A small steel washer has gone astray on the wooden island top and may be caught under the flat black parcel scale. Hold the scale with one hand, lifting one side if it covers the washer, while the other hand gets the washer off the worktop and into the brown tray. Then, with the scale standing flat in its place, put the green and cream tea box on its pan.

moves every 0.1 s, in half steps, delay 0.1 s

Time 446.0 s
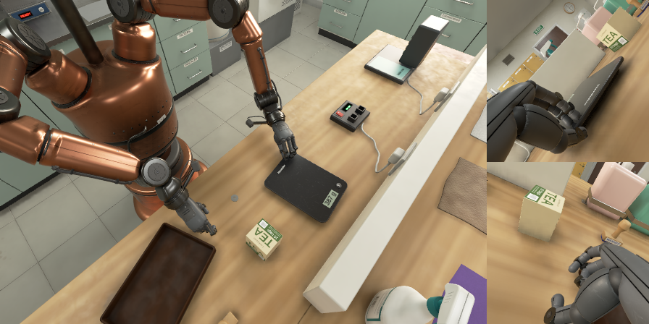C556 R481660311534593517545500411023t513515590i513564592m505537563r491534555e392570324 L538664367522580445470559574012t513476604i518452605m503450605r489454602e493575434

R542508561500512500500 Lm500501500
R540508558501510502500
R531506546501510502500
R525504534500508500500
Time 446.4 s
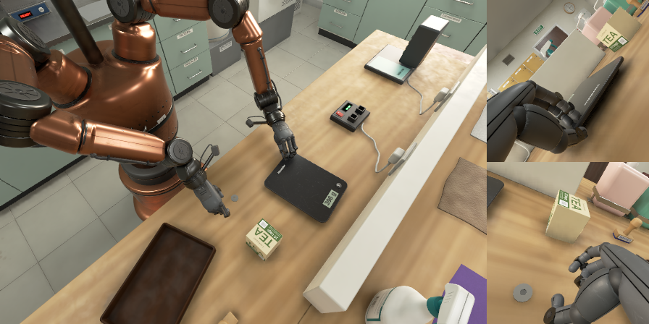C556 R490662324535593514537500407023t513515590i513564592m505537563r491534555e403574329 L538664367522580445470559574011t513476604i518452605m503450605r489454602e493575434

R515504521
R506502508500502500500e504510502
hold
hold
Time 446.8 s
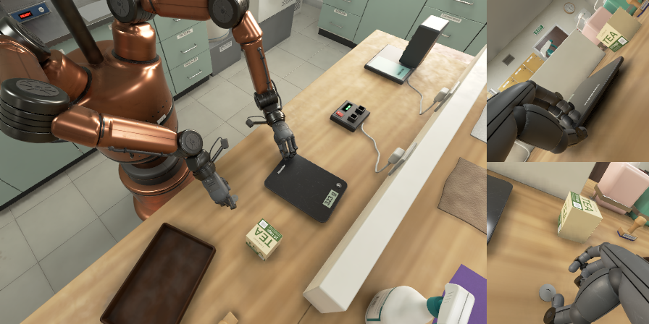C556 R494663329535593513534500406023t513515590i513564592m505537563r491534555e407576332 L538664367522580445470560574011t513476604i518452605m503450605r489454602e493575434

hold
hold
R505514504
R508530507
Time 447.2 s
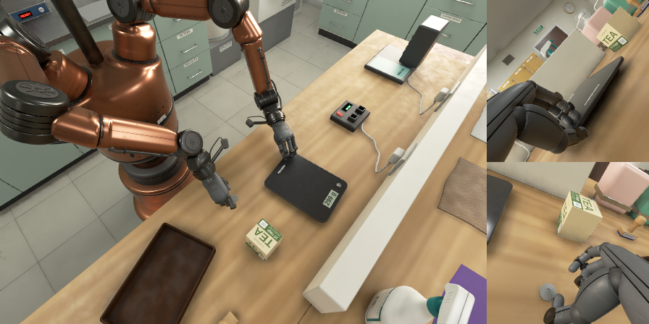C556 R494663329535593513534500406023t513515590i513564592m505537563r491534555e407576332 L538664367522580445470559574011t513476604i518452605m503450605r489455602e493575434

R509532509
R506526505
R502522503
R500518500
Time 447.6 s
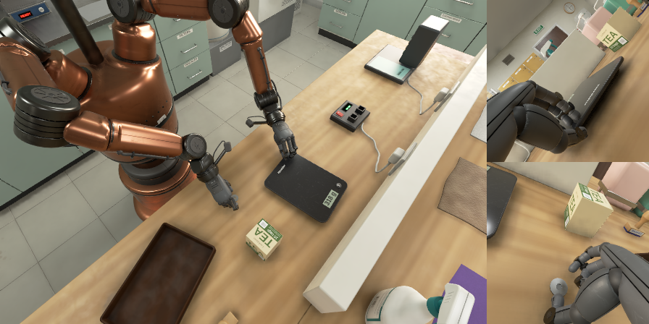C556 R495669330535593513534500406023t513515590i513564592m505537563r491534555e409581334 L538664367522580445470559574011t513476604i518453605m503450605r489455602e493575434

R500510500
hold
R500506500500500500500
hold
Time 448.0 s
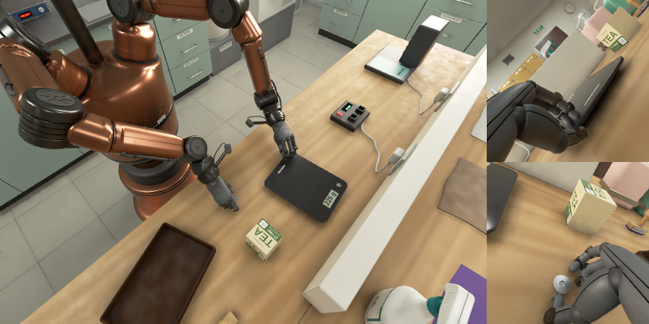C556 R496670330536593512534500406023t514515590i514564591m505537563r491534555e410582334 L538664367523580445470559574011t513475604i518453605m503450605r489455602e493576434

Rt500499501
R498506501t500504501i500496501
hold
hold
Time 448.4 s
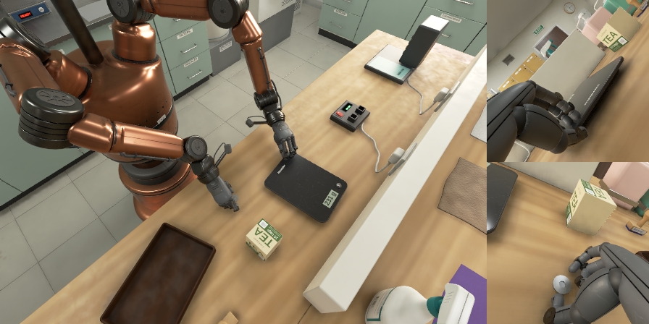C556 R496670330536593512534499406022t514515590i514563591m505537563r491534555e409582334 L538664367523580445470559574011t513475604i518453605m503450605r489455602e493576434

Rt500503500i501495500
Rt500503500i501495500
Rt500503500
Rt500503500i500496500
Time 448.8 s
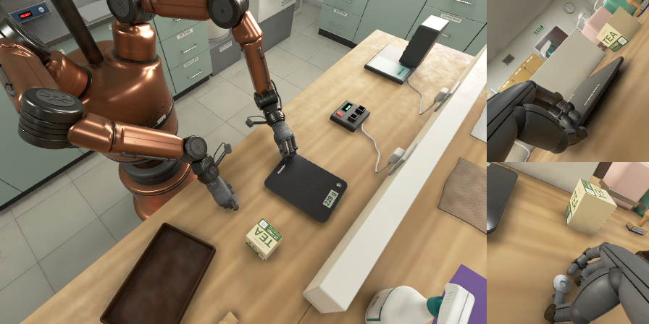C556 R496670330536593512534500406016t514518590i515557591m505537563r491534555e409582334 L538664367522580445470559574011t513475604i518453605m503450605r489455602e493576434

Rt500504500i500496500
Ri500496501
Rt499504501i500496501
Rt499501500i500499500 Lt499493499
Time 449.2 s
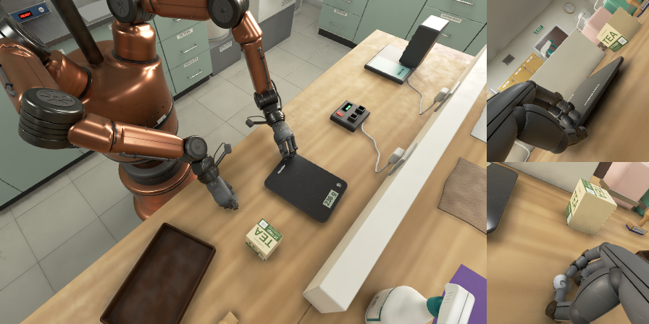C556 R496671330536593512534500406011t515521590i515553591m505537563r491534555e409582334 L538664367522580445470559574011t513475604i518453605m503450605r489455602e493576434

Rt499503499i500497499m500500498r500500499
Rt500504498i501497498m500500497r500500497
hold
Rm500500497
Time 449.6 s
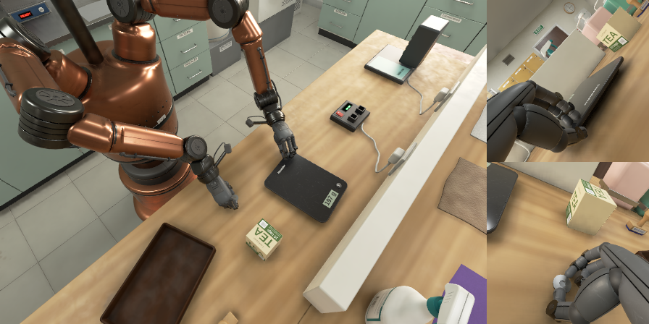C556 R495670330536593512534500406011t515522591i515553592m506537561r491534554e409582334 L538664367522580445470559574011t513475605i518453605m503450605r489455602e493576434

Rt499502499m500500497r500500498
hold
R500504500
R500496500m500500497r500500498
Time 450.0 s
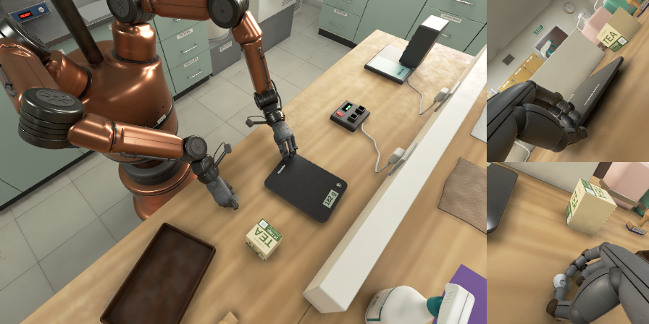C556 R495670330536593512534500406010t515522590i515554592m506537558r491534552e409582334 L538664367522580445470559574011t513475605i518453605m503450605r489455602e493575434

R499486498
R495478494r500501498
R488472484t500500499i500497499
R475464466500498500500m500500501r500501500
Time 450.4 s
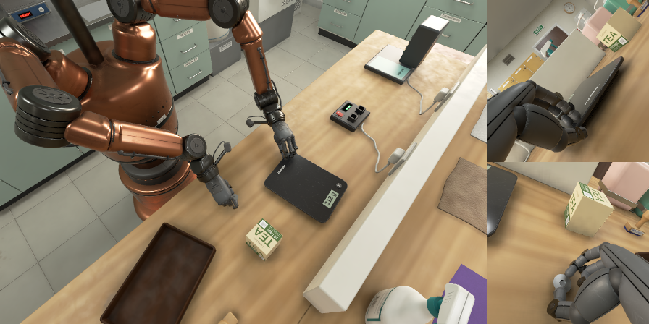C556 R495668330536593512534500406010t515522591i515554592m506537555r491534550e409580333 L538664367522580445470559574011t513475605i518453605m503451605r489455602e493575434

R461456447m500500502r500500501e452462468 Lt500492498i500504499m500503499
R449452431t500502499i500496499
R445454421 Lt500493498
R441466416
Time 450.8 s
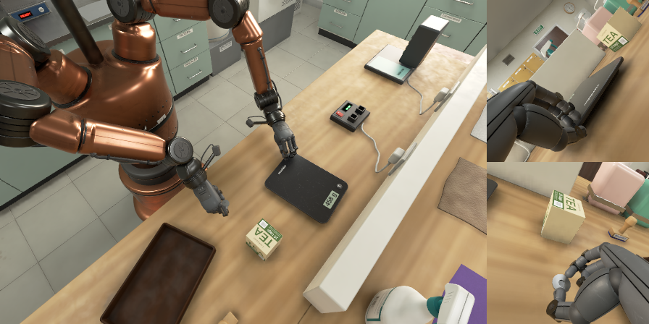C556 R487659319536593513534500406010t515522590i515553592m506537556r491535550e400572328 L538664367522580445470560574008t513473604i518453605m503451605r489455602e493575434

R437480414500498500500e436478473
R436494413 Lt500496499i499503499
R437504410
R438508412
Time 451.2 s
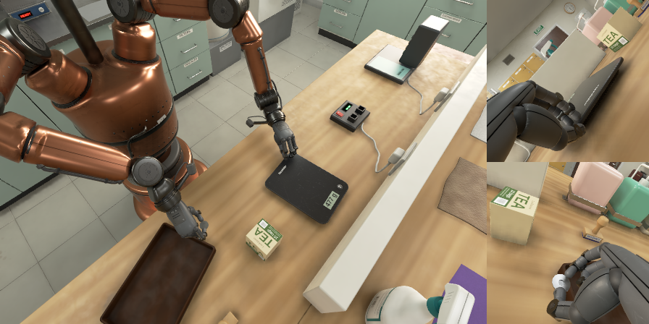C556 R474655301535593513535500406010t515522591i515553592m506537557r491535550e386566322 L538664367522580445470560574005t513471604i518454605m503452605r489456602e493575434

R438510412
R438510412498498501500
R439510413e471506491
R445516424
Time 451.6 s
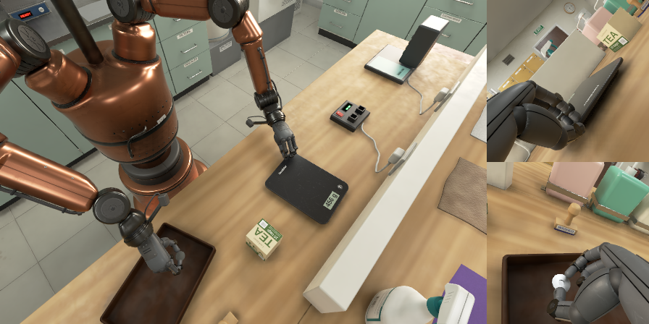C556 R460657282535593513536500407010t515522591i515553592m506537557r491535550e378566320 L538664367522580445470560574004t513470603i517454605m503452604r489456602e493575434

R455526439
R474536464
R492542486
R498540497
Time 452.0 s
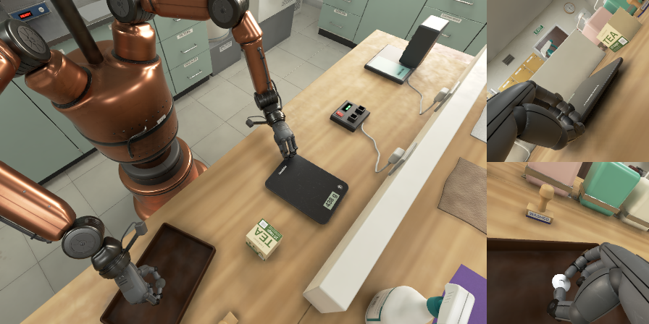C556 R451662269535593513536500407010t515522591i515553592m506537557r491535550e376570318 L538664367522580445470560574004t513469603i517454605m503452604r489456602e493575434

R500530500
R500514500
R501504502
hold
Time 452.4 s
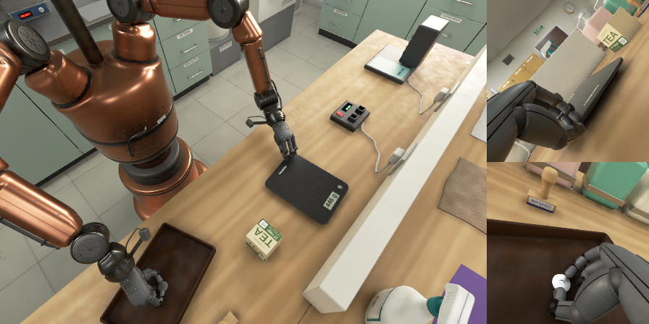C556 R451669268535593513536500407010t515522591i515553592m506537557r491535550e376576317 L538664367522580445470560574003t513469603i517454605m503452604r489456602e493575434

hold
R500500500t500501499i501497498 Li500502499m500501500
Rt500501500i500499500 L498500501t499508502i501491502m500491502r499490503
Rt500499500i500501500 Lt499527503i501472503m500472503r499474504
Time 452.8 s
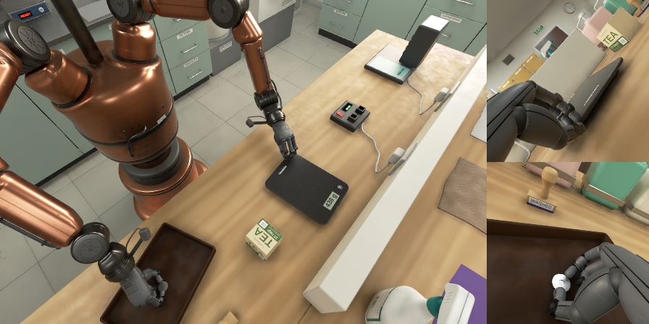C556 R451669268535593513536500407010t515522591i515553592m506537557r491535550e376577317 L538664367522580445470560574003t513469603i517454605m503452604r489456602e493575434

R500496500t499496500i499503500 L497496502t500537501i501461501m500461501r499462502
R500480500t499494500i499506500 L490484510t500534498i500468498r501464497
R500460503t499493500i499510500m500500503r500499502 L479478518t500534494i499481496m500482497
R499438506m500500504r500499504 L481462519502498503500t501530492
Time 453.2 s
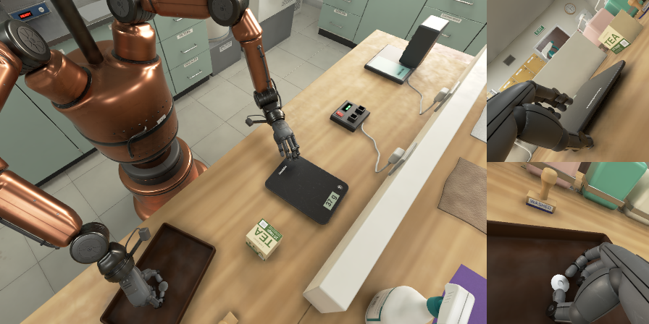C556 R451667268535593513536500407015t514519591i514556592m506537557r491535550e376575317 L537662368523580445470560574060t513491607i518418607m503417607r488421605e493573434

R496422508m500500504r500499504 L489442505501494509500t501522492
R488414514i500502499m500500503r500500503e487420517 L491426481502490513500t500504499
R483412520r500500502 L491422457505488516500t499494502
R483420520 L485438432505486516500t499491504
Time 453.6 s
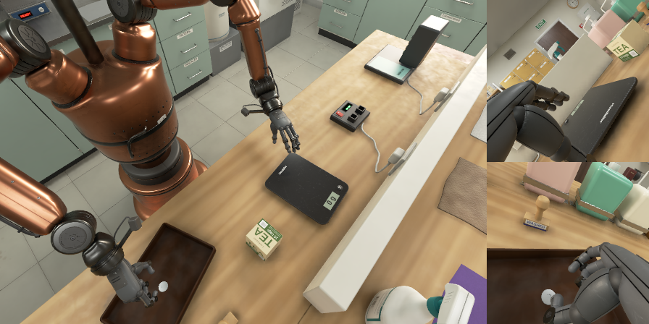C556 R450652270535593513536499407023t514515591i513564592m506537561r492534554e375560320 L534651368520582447463557574081t513520599i517415605m503411605r489410602e491560436

R487432519 L481460413503486518500
R490450517 L478474405505488516500
R493464510 L475476402503488515500
R495482506 L474478403502488513500
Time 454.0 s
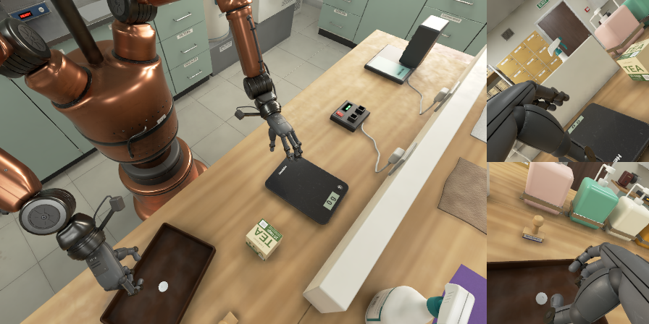C556 R447637274535593513536499407023t514514591i514564591m506537562r492534555e373546326 L530641351514586452449548571081t512511603i517414605m503411605r489410602e485552428

R498494504 L474484403502490513500
L471488402503488515500
L469490404505488516500
Rm500500501 L470492405505488516500
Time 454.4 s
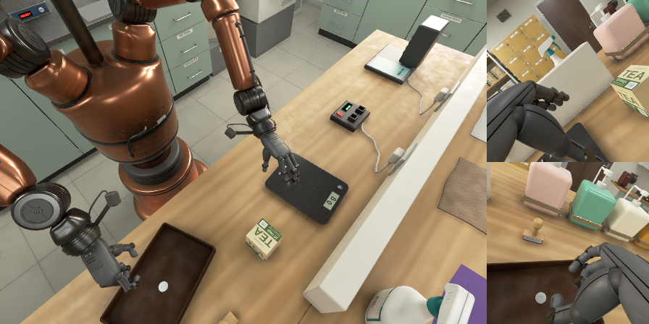C556 R446634274535593513536500407023t514514591i514564591m506537562r492534555e373543327 L524638330509589455438541567081t512511603i517414605m503411605r489410602e478553415

L470494408503486515500
L471496417502488513500
L474496430503492510500
L482498449503494508500
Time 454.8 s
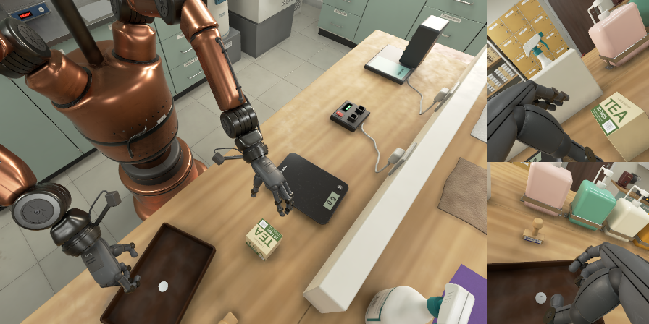C556 R446634274535593513536500407023t514514591i514564591m506537563r492534555e373543327 L517637311502591458428531562081t512511603i517414605m503411605r489410602e467559400

L488498467501496504500
L494498485
hold
L500500500
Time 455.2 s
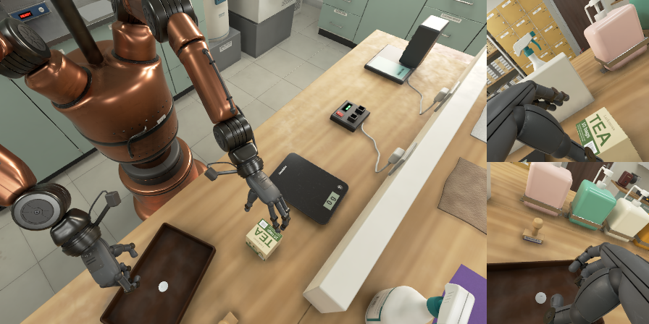C556 R446634274535593513536500407023t514514591i514564591m506537563r492534555e373543327 L514636303499591459425527560081t512511603i517414605m503411605r489410602e462563394

hold
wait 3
L501498502
hold
L501498502
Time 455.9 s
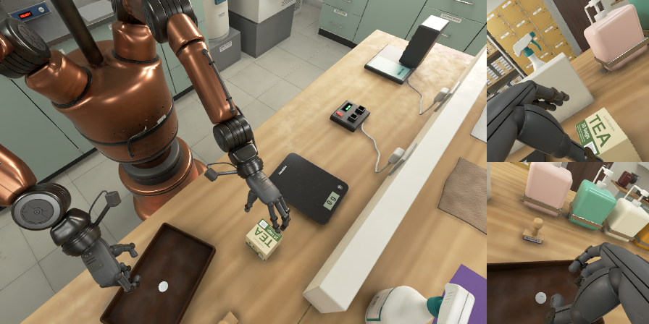C556 R446634274535593513536500407023t514514591i514564591m506537563r492534555e373543327 L514636302500591459425527560081t512511603i517414605m503411605r489410602e462563394

hold
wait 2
L499514486501498502500
L500530473
L499544468
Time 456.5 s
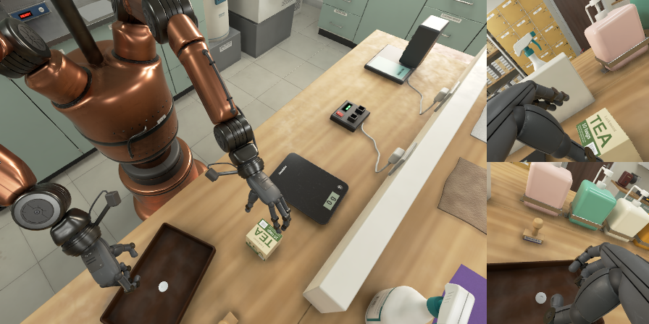C556 R446634274535593513536500407023t514514591i514564591m506537563r492534555e373543327 L515637302500591459425527560081t512511603i517414605m503411605r489410602e461565393

L502550472
L501554484
L501552494
L502546499
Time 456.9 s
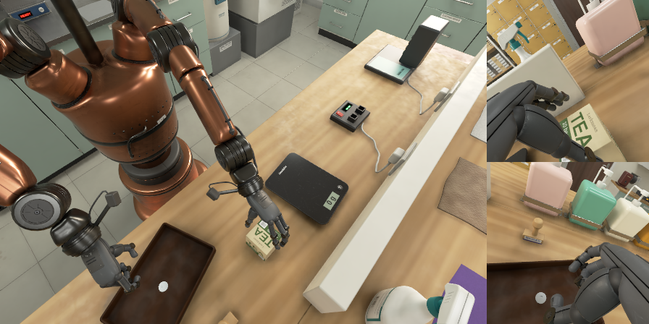C556 R446634274535593513536500407023t514514591i514564591m506537563r492534555e373543327 L515648296499591460424526560081t512511603i517414605m503411605r489410602e460581390

L500538500
L501522502
Li500497499
Li500497499
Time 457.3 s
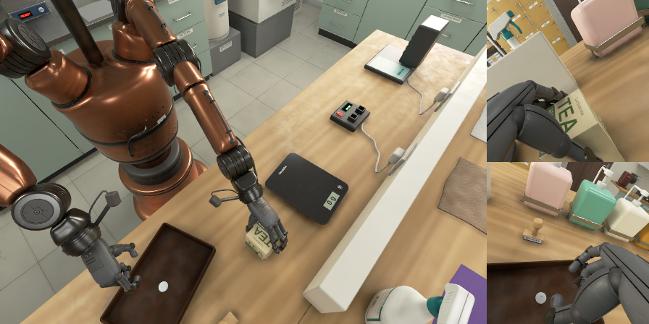C556 R446634274535593513536500407023t514514591i514564591m506537563r492534555e373543327 L515656296499591459424526560081t512511603i517413605m503411605r489410602e460591391

Lt500499500
Lt500495501i500504500m500506500r500506500
Lt500494501
Lt500491501i500505501m500506500r500506500
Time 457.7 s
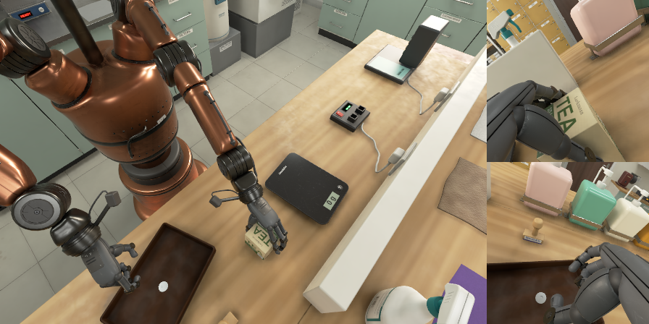C556 R446634274535593513536500407023t514514591i514564591m506537563r492534555e373543327 L515656296499591459424526560081t513510603i517412604m503412605r489411602e460591391

Lt500496501i500498499m500506500r500506500
Lm500506500r500506500
Lm500506500r500506500
Lm500505500r500506500
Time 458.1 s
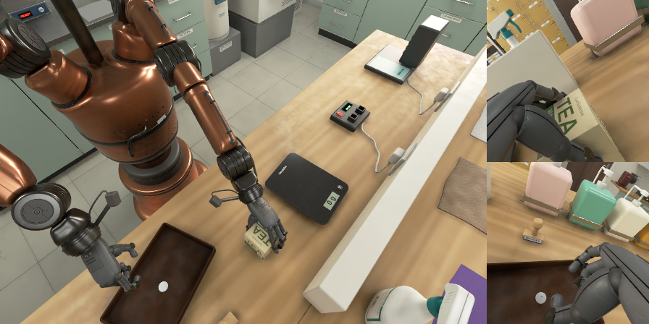C556 R446634274535593513536500407023t514514591i514564591m506537563r492534555e373543327 L515656296499591459424526560078t512508603i517415606m503420605r490420602e460591391

Lm500505500r500506500
Lm500505500r500506500
Lm500505500r500501500
Lt500494501m500500501r500499500
Lt500489502i500501500m500501500
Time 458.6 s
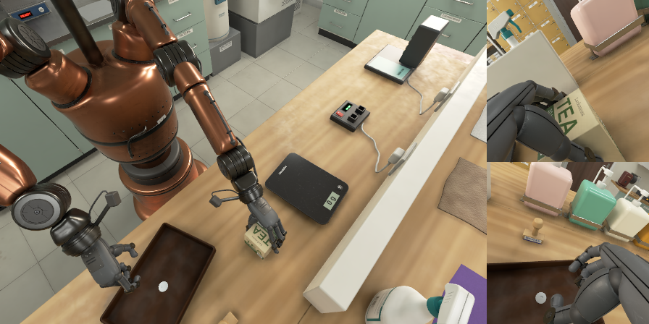C556 R446634274535593513536500407023t514514591i514564591m506537563r492534555e373543327 L515656296499591459424526560075t513508604i517415606m503426605r489425602e460591391

L500496500t500488503i500502501
L500478500t500489502r500501500
L501456502500498500500m500503500
L512436516500496500500t499492502r500502500
L524430537501492502500
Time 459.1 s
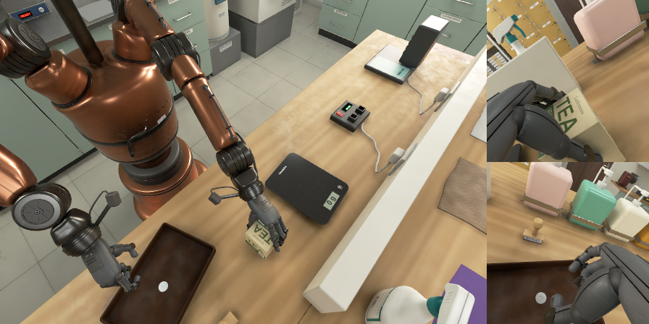C556 R446634274535593513536500407023t514514591i514564591m506537563r492534555e373543327 L515650296500591459424526559073t513506604i517415606m503425605r489424602e460586390

L540450558502484503500
L553480575502478503500
L557498585502478503500
L558500586502478503500
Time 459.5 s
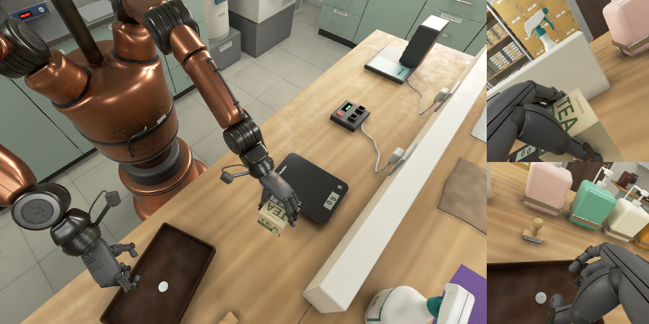C556 R446634274535593513536500407023t514514591i514564591m506537563r492534555e373543327 L525642309503592461416524549074t513506605i517415605m503424606r489423602e462569393

L561498587502476503500
L561498587501476502500
L560500585501478502500
L557502582502478503500
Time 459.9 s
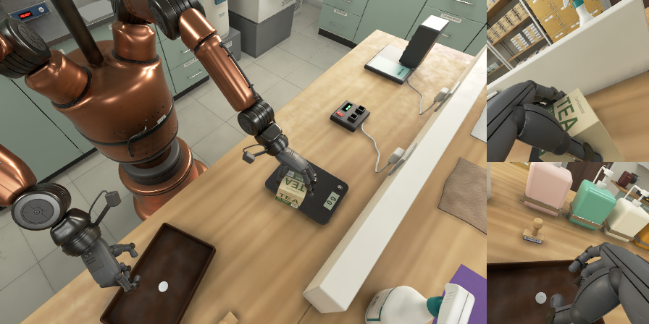C556 R446634274535593513536500407023t514514591i514564591m506537563r492534555e373543327 L538642328508592462409522535074t513506605i517415605m503424606r489423602e466562398

L549512571502480503500
L537524554501486502500
L520534530503492500500
L505536511t498493501i500503501m501505499
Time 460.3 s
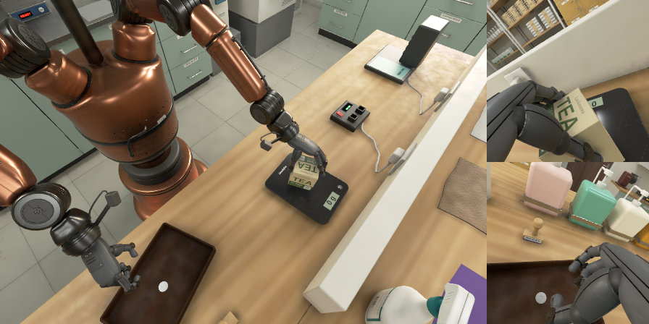C556 R446634274535593513536500407023t514514591i514564591m506537563r492534555e373543327 L548646342511593465405520523074t513506605i517415605m503424606r489423602e470562401

L500530500
L500522500
L498512501
hold
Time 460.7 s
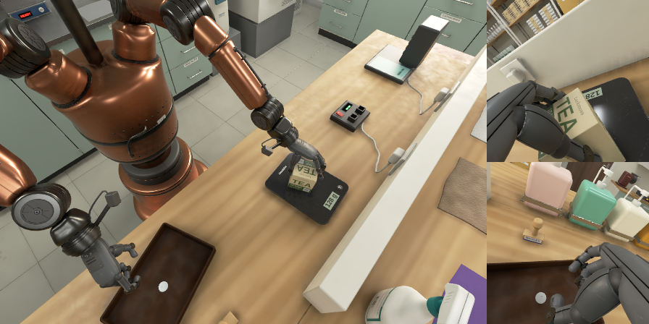C556 R446634274535593513536500407023t514514591i514564591m506537563r492534555e373543327 L548651342511593465405520522073t512506604i517415606m503425605r489424602e470567400

hold
hold
Lt500496501i500501501m500502500r500501500
L500502500t500499500i500499500m500500501r500499500
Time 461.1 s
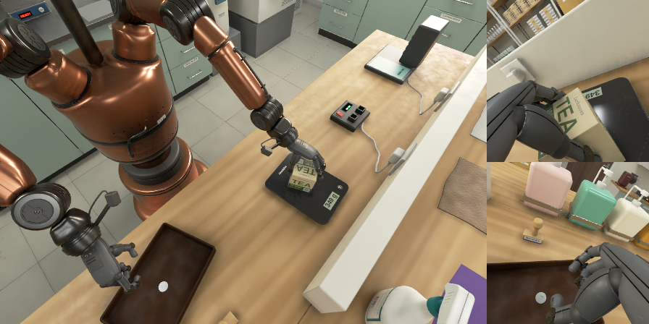C556 R446634274535593513536500407023t514514591i514564591m506537563r492534555e373543327 L548651342512593465405520522073t512506604i518415606m503425605r489424602e470567400

Lt500502499i500498499m500498500r500498500
L498498501t500504499m500496500r500495500
L498476501t500504499m500487499r500488500
L500452500i500498500m500487500r500488500
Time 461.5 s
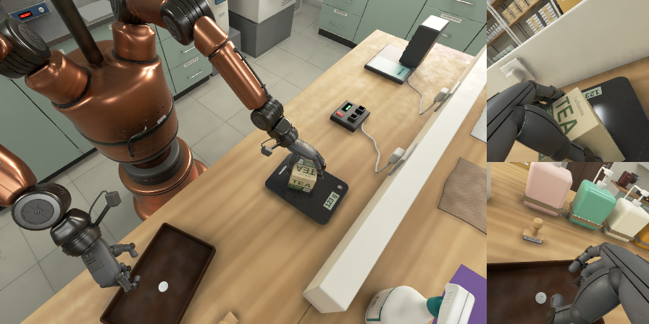C556 R446634274535593513536500407023t514514591i514564591m506537563r492534555e373543327 L548651342511593465405520522079t512509603i518414605m503422605r489421602e470567400

L498432501i500498500
L496422505
L490420524t501500500i500499500
L481422546
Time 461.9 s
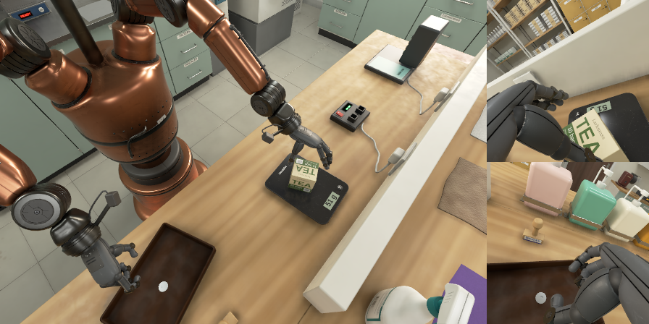C556 R446634274535593513536500407023t514514591i514564591m506537563r492534555e373543327 L548636343511593465405520523081t512511603i518412605m503411605r489410602e468557402

L477430557
L476440555
L483456545
L488470531
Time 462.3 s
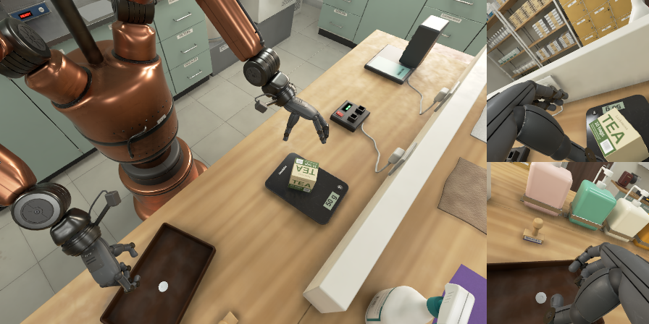C556 R446634274535593513536500407023t514514591i514564591m506537563r492534555e373543327 L543622355511593465405520522081t513511603i518411604m503410605r489410602e465539411

L495486516
L498494507
hold
L500500500
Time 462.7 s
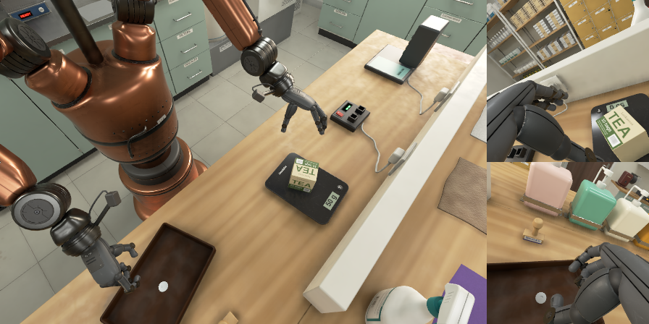C556 R446634274535593513536500407023t514514591i514564591m506537563r492534555e373543327 L542619358511593465405520523081t513511603i518411604m503410605r489410602e464534415

hold
hold
hold
L499500498
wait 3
